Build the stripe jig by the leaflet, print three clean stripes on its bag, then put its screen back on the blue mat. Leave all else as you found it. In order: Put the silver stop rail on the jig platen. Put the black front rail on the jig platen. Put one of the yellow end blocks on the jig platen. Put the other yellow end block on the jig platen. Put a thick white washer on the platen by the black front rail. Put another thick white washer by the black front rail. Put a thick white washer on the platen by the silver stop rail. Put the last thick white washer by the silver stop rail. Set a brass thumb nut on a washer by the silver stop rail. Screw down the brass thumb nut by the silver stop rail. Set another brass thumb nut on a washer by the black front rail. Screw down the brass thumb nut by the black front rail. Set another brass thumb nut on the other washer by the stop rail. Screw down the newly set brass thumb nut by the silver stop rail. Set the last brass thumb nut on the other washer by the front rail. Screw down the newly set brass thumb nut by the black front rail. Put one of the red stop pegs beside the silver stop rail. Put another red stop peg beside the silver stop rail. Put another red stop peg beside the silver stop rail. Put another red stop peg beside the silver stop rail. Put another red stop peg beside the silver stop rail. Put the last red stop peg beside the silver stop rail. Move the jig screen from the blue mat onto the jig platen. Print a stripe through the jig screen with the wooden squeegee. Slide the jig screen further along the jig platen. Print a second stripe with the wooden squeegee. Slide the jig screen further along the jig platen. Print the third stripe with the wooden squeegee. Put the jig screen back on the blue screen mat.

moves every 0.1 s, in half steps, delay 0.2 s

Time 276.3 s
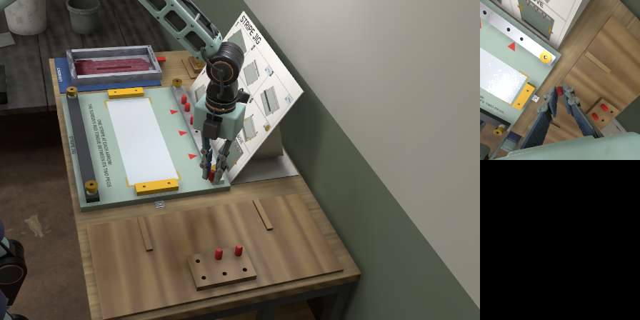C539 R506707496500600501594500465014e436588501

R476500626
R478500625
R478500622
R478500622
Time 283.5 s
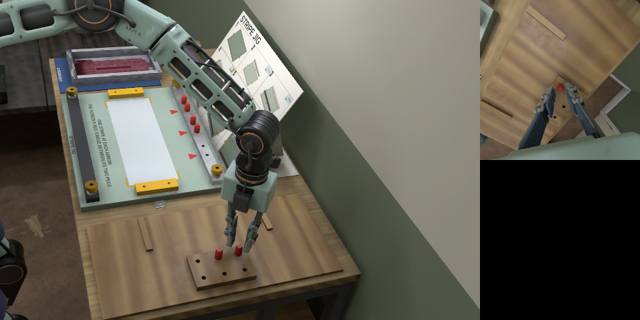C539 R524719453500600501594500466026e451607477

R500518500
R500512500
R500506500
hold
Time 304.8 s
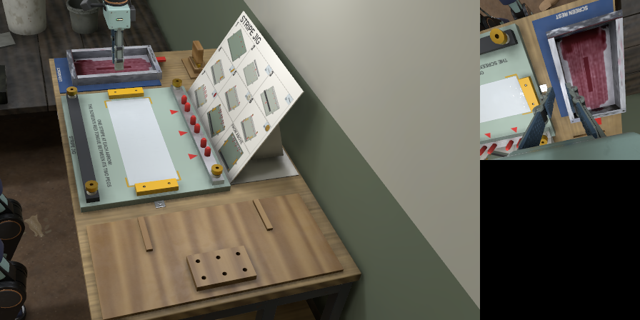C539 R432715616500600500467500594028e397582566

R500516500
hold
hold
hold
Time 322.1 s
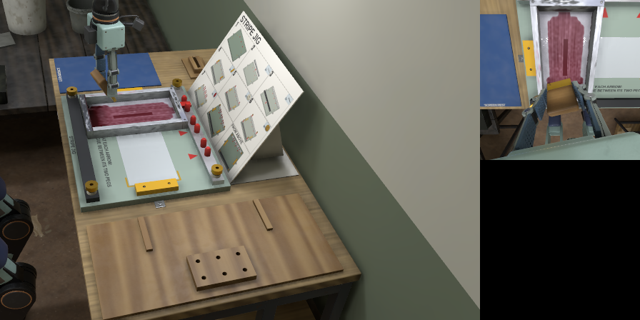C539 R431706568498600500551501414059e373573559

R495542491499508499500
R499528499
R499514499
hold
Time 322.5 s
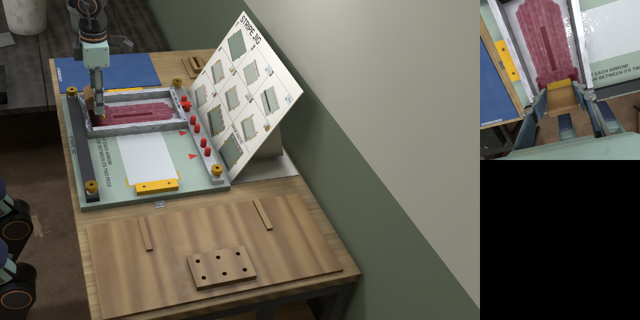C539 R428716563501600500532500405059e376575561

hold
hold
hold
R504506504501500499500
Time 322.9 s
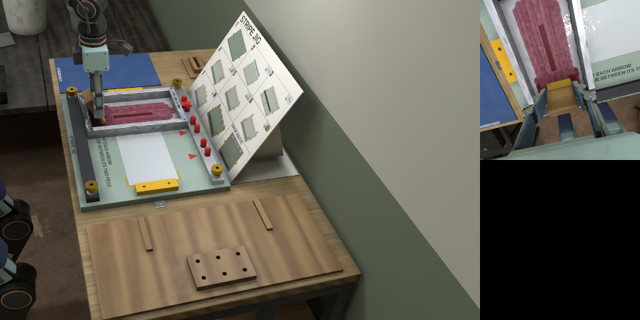C539 R428717563501600500532500405059e378575561

R504512507503498497500
R503512506
R500506503
R499504501
hold
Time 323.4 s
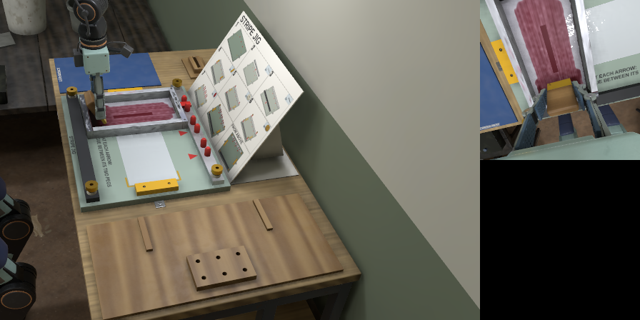C539 R428719564502600502533501405059e379576561

hold
R501504501
R503506503
R507506505
R512506505
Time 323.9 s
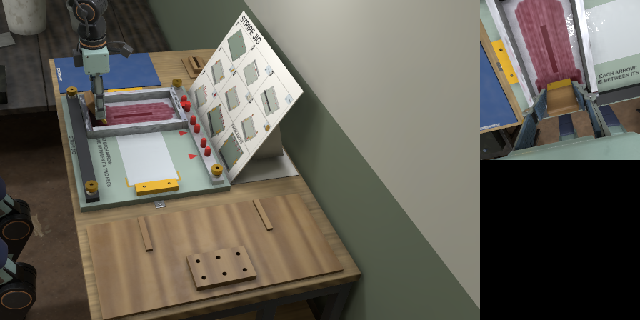C539 R428719564502600502532501405059e379576562

R521506508
R531506510
R532506512
R535506512
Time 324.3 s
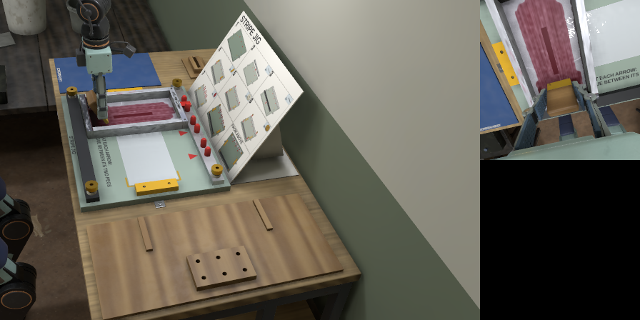C539 R430719564501600502533501405059e380577563

R535506512501500499500
R535506512
R536506513
R537506515
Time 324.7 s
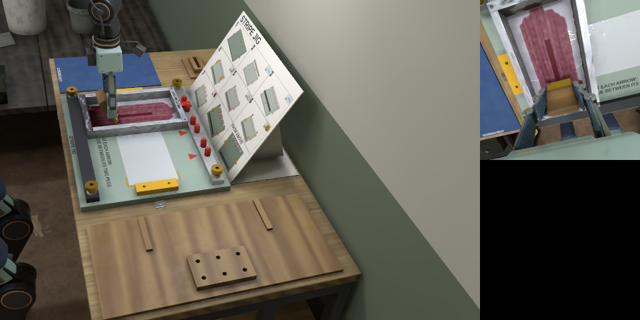C539 R436719567501600502532501405059e383580565

R535506512
R535506512
R535506512
R536506513
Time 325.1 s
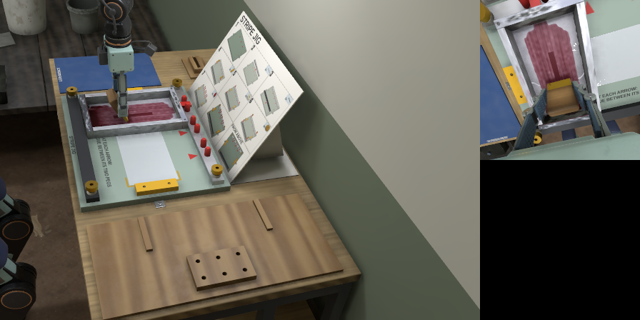C539 R442719569501600501532501405059e386583567

R536506513
R535506512
R535506512
R536506513
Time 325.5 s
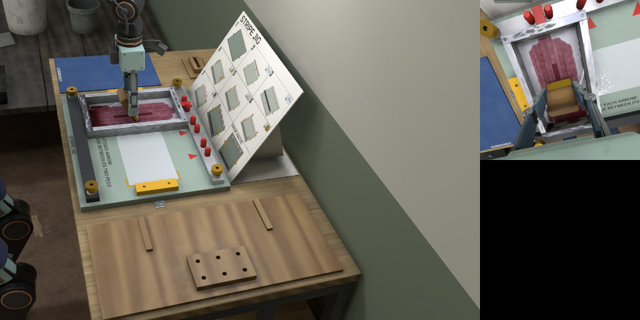C539 R450719571501600502532501405059e389586569

R538506512
R535506512
R535506512
R535506512
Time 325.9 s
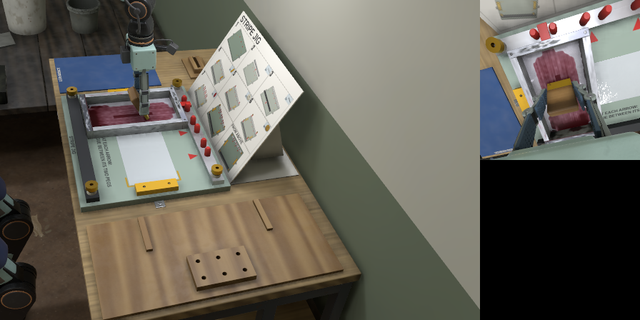C539 R456719574501600502532501405059e392589570

R531506510
R524506508
R517506507
R510506505
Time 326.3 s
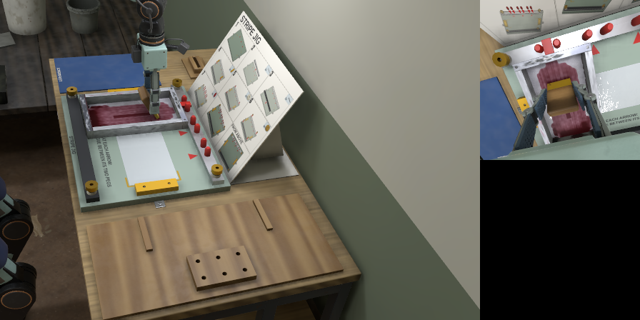C539 R463719576501600502533501405059e395593571

hold
hold
R503492500
R504478502
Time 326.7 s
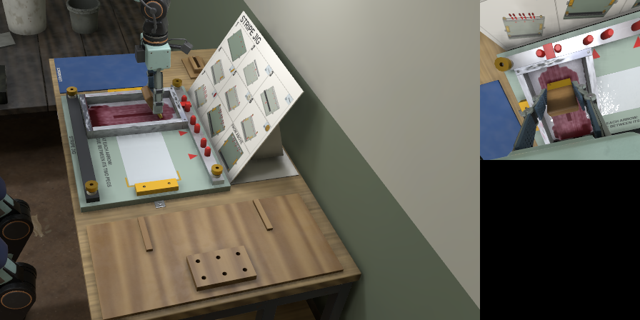C539 R464719577501600502533501405059e396594572

R503454503500496500500
R505438512499488501500
R508446527497466505500
R513464545494444508500
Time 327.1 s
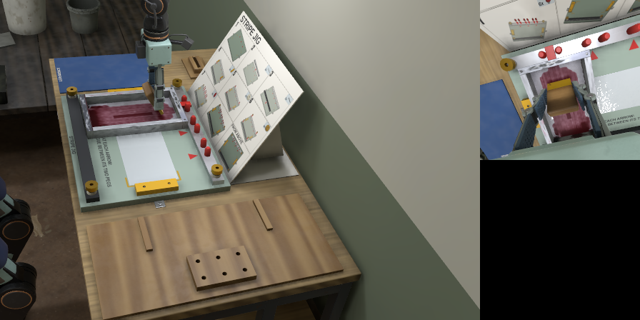C539 R465714577502600502534502406059e394591570

R518484559491426511500
R520496571489412512500
R522502572488408511500
R524502575487406506500
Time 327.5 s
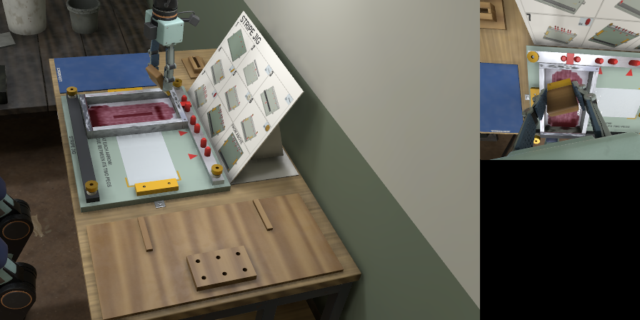C539 R468705586496600497568501426059e396593571

R523502573489408502500
R523502576487404501500
R523500576486404499500
R523500576486408496500
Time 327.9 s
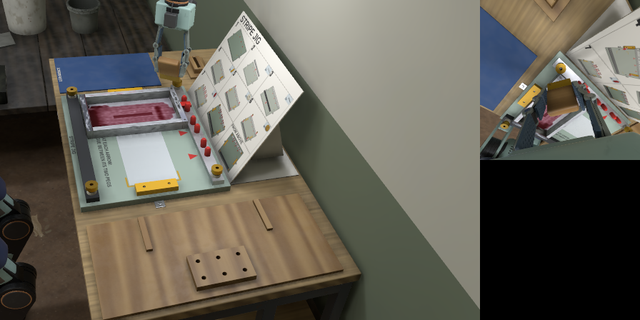C539 R472705602497599484599501488059e401604577

R524500578488404492500
R524502575491406490500
R523500579492404488500
R523500576494406487500
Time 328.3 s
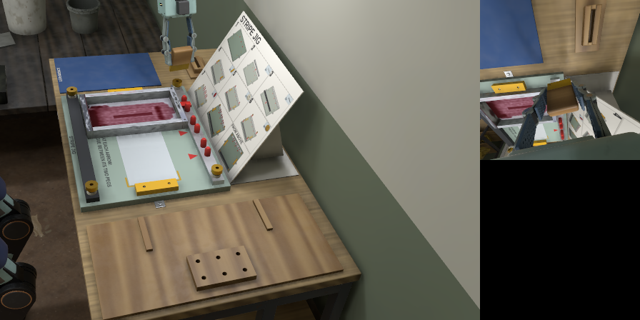C539 R477706618514596477583501556059e401613583

R523500579495404486500
R523500576498406486500
R519506569499416487500
R517516558502428490500
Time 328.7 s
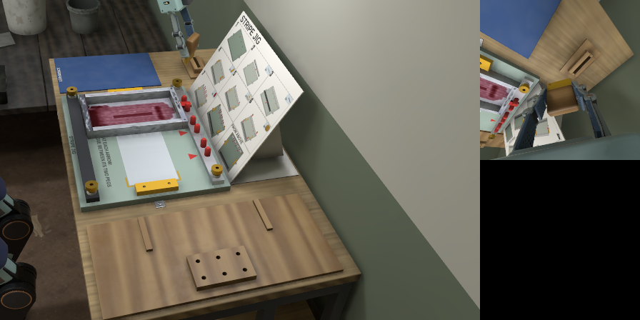C539 R482706635536593491524500597059e397612585

R512530540503450492500
R507540520503474495500
R501538507501488499500
R500528500
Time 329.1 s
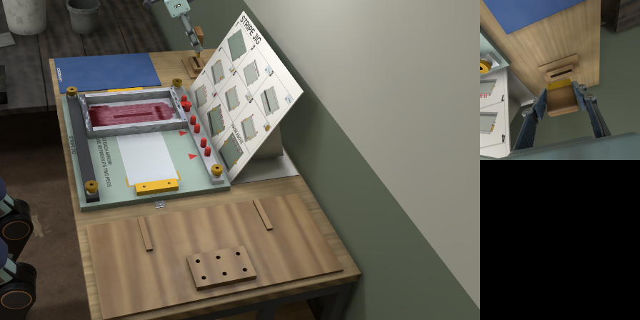C539 R486709648543589512472501596059e400611582

R500512500
hold
R499500499
hold
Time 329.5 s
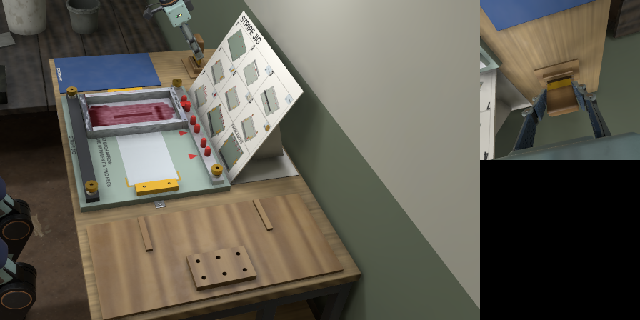C539 R486716649543589515467500594059e401614583

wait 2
R500500500
R500504503503500500500
R500508503
R500508500
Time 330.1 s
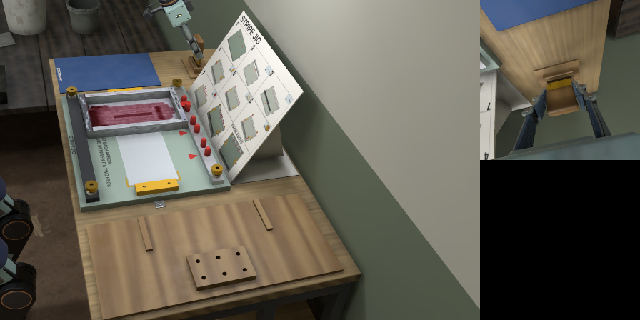C539 R486716649543589515467500594059e401614583

R500506500
R500506500
R500506500
R500504500
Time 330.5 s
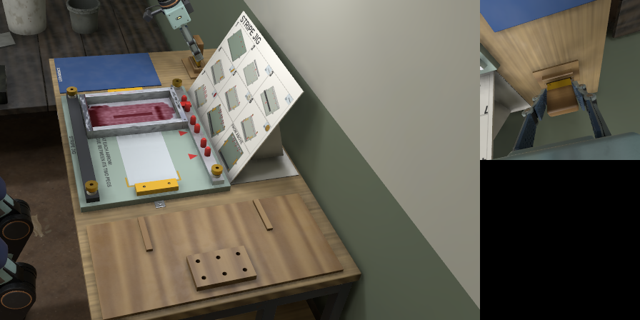C539 R486717649543589516467499594059e402614583

R500506500
R499510499
R497512500
R497510500
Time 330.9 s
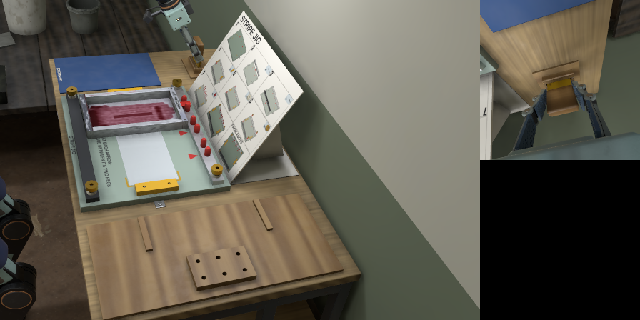C539 R487718649543589516467499594059e402615583

R499510501
R497512500
R499510499
R499508499
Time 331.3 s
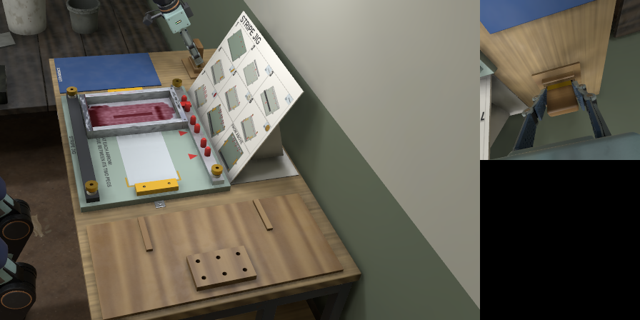C539 R486721649544589516467499595059e402616584

hold
hold
R499502499500500500517
hold
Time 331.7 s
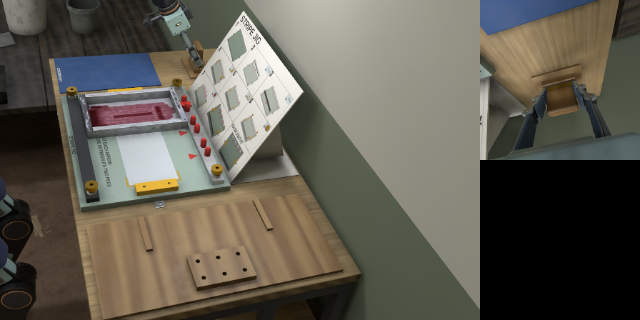C539 R486722649544589516467499594059e402617584

hold
R501500501
R501498501
R500488500
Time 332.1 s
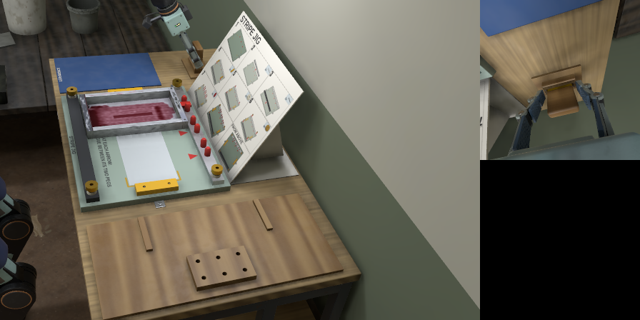C539 R486722649544589516467499594076e402617584

R501472499
R500446500
R500428497
R496428487500500503500
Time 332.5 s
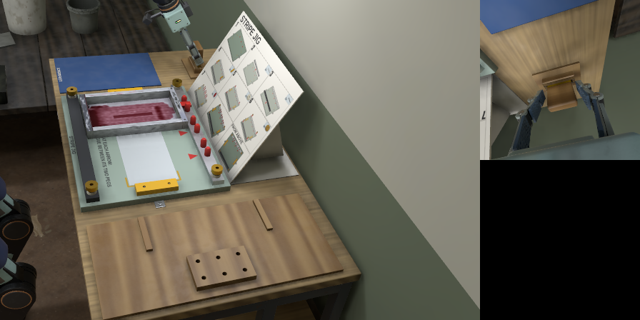C539 R486718649544589516467499594076e401615583

R493440474498500504460
R484464452497500508460
R477482429495500510460
R473496404495500512461
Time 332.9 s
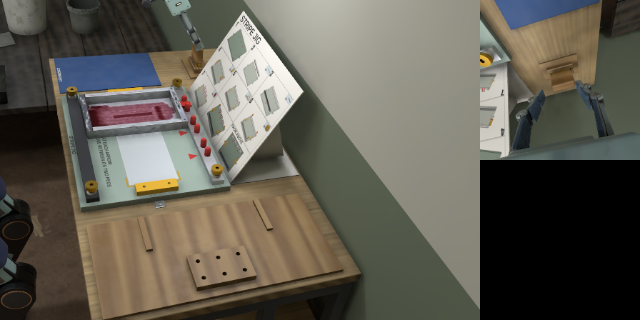C539 R485704645542589516467499594072e400606579

R466502391495500515500
R465506383493502517500
R464506385492500518500
R464506382492500518500
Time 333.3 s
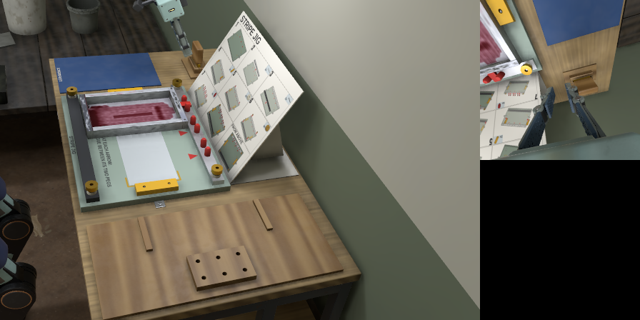C539 R479703624533593513467499594028e399593568

R464506382493500517500
R465506383493500517500
R464506382492500518500
R464504382492502518500
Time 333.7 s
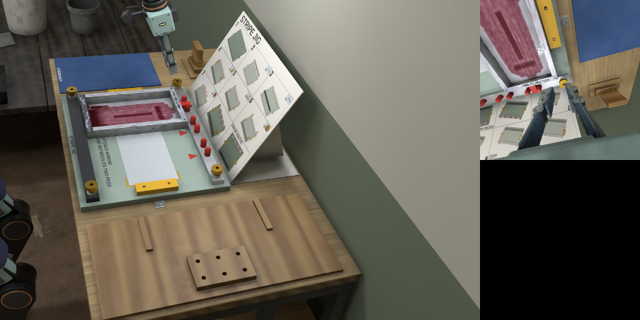C539 R471705599522597509467499594028e399583555

R462504383492502518500
R465506383493500517500
R468506392495500515500
R471512405495500515500
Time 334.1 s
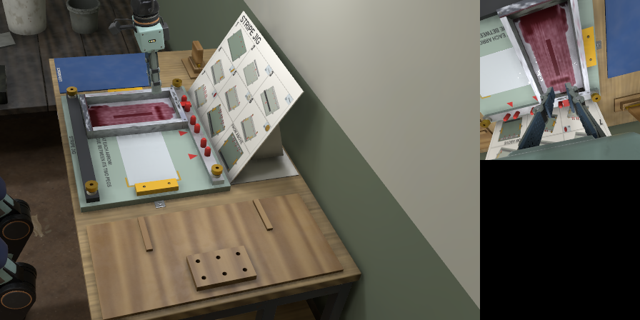C539 R463705573510599504468500595028e399577542

R477520427495500512500
R484536450
R493542474497500503500
R496536490497500503500
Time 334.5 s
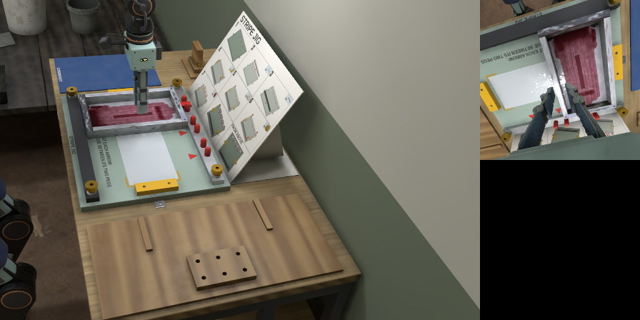C539 R457709554501600501468499595028e400575533

R500524497
R500514500
hold
R500500500
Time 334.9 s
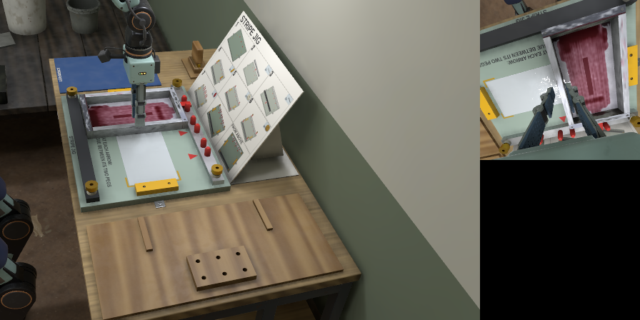C539 R456716552500600500468500595028e404578533

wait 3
R500502503
R500506503
R500510503
R501512501
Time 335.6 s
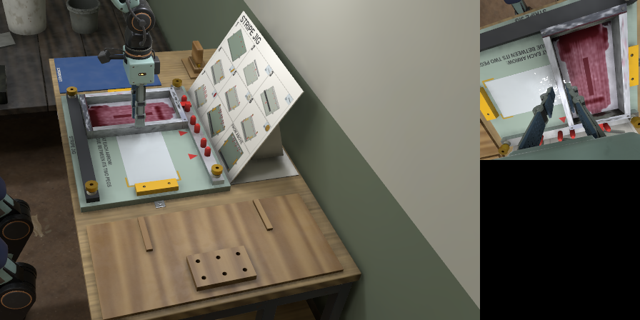C539 R456717552500600500468500595028e405578534

R500512500
R500510500
R500510500
R500510500
